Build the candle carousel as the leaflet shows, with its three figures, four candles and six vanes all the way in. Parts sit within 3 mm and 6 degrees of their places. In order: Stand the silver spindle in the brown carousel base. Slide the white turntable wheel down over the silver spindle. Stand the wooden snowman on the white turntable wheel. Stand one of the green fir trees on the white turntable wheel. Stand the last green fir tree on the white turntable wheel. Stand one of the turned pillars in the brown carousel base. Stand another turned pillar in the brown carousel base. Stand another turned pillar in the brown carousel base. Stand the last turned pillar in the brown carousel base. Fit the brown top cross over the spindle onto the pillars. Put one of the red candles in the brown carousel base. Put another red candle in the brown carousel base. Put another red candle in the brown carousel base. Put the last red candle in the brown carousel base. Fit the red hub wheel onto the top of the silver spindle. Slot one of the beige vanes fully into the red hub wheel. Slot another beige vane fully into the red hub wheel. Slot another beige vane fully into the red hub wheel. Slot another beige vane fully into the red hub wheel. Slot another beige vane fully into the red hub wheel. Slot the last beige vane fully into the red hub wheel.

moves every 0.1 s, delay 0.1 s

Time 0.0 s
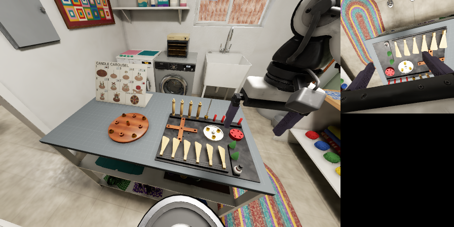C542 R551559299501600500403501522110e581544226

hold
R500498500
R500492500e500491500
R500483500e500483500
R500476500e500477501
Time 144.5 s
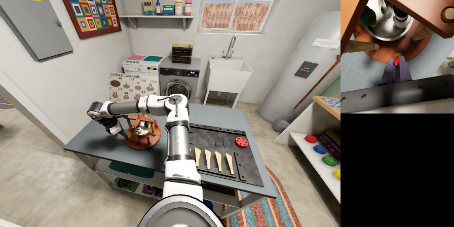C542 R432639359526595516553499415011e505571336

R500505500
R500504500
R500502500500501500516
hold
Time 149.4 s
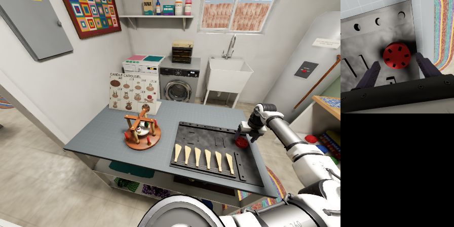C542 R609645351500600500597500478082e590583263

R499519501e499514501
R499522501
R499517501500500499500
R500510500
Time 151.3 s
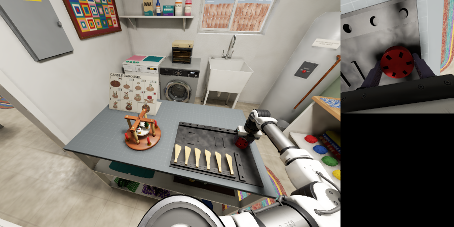C542 R609654351501600500597499478067e590589263

R496478500
R485471500
R472472501
R457473502
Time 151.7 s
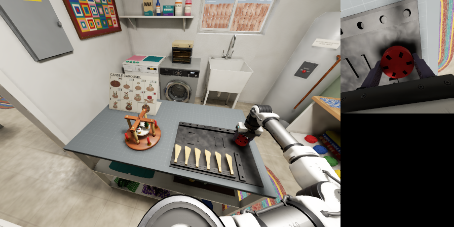C542 R605645351501600500597499478067e590585262

R446475502
R441477501
R440479501
R439481502
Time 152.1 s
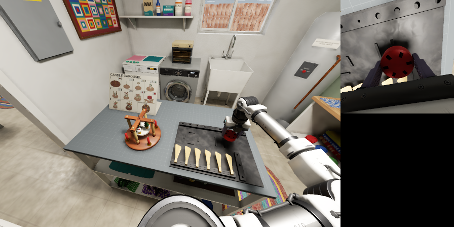C542 R583635352502600500597498478067e590580262

R438482502
R438481501
R439481501500500501500
R439482502
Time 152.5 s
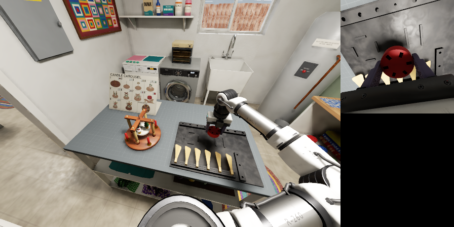C542 R557627353502600500597498478067e589575268

R439482502e489491529
R439483501e486492533
R440482501
R440482502
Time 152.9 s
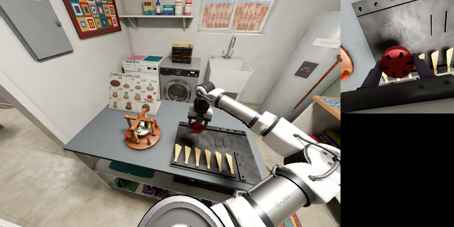C542 R532619354502600500597498478067e584570279

R439482502
R439482502
R439482502
R440483501
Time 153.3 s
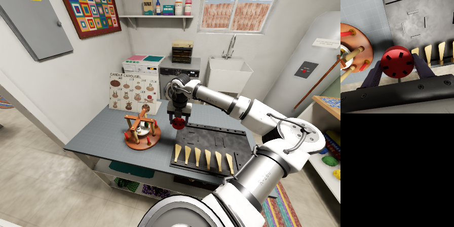C542 R507612355502600501597499478067e575563294

R440483501499501501500
R439483502
R439484503500500500500
R439486504e454489532
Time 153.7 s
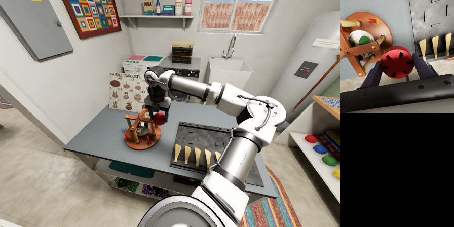C542 R481604356501600500597499477067e561557309

R440488506e452493530
R445494508
R454500511
R468506512
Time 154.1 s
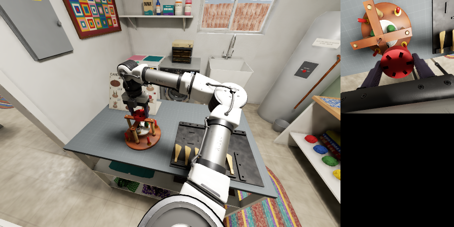C542 R458601359502600500597498477067e541553322

R481509511
R492507507
hold
hold
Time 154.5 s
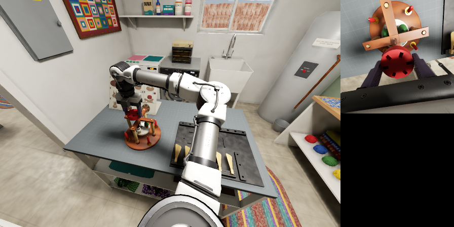C542 R450603363501600500597499477067e532554326

hold
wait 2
R501500502
R501500504
R502501505
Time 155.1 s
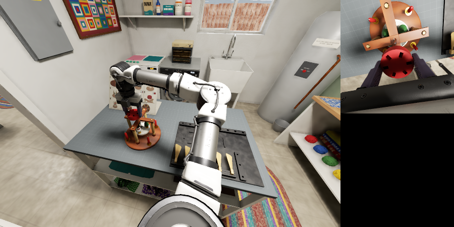C542 R451603363501600500597499477067e532554327

R502501505
R502501505
R502501505
R502501505
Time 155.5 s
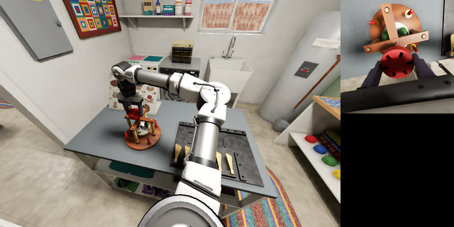C542 R451604365501600500597499477067e532554327

R502501506
R502501506
R501501505
R501501505
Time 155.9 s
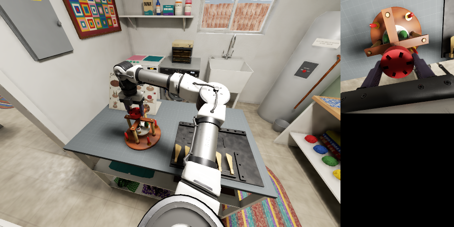C542 R452604368501600500597499477067e532555327

R502501505
R502502505
R502502505
R502502505
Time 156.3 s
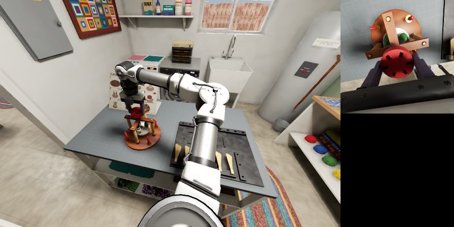C542 R453605370501600500597499477067e532555327

R502502504
R501504503
R500505501
R500505500
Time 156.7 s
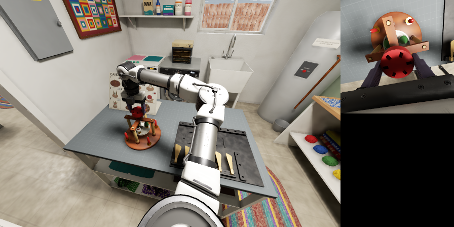C542 R454606371501600500597499477067e531556327

R500505500
R500505500
R500506500
R500505500
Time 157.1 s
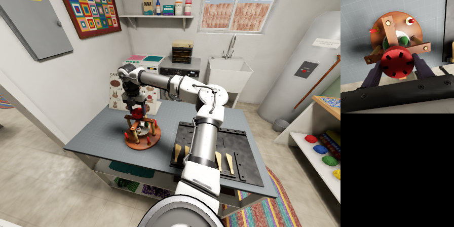C542 R453608371501600500597499477067e532557328

R500505500
R500505500
R500505500
R500503500
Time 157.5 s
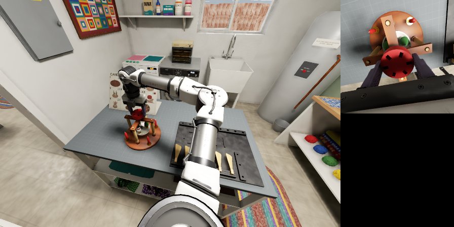C542 R453610371501600500597499477067e532558328

R500502500500500500515
hold
R500500500
hold
